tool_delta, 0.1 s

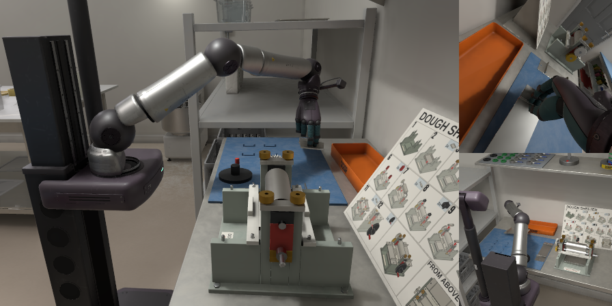R 257 350 1046, 1 100 8, -15 8 -99, 0, tips 15 39 125, 24 53 125, 6 53 125, -9 41 57, -21 41 52. Base. Camera 439, -1 34 94, 100 2 0

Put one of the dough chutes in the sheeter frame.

R501553471503500499500t502515495i499495498m500494497r499501499l500500500 B500500500
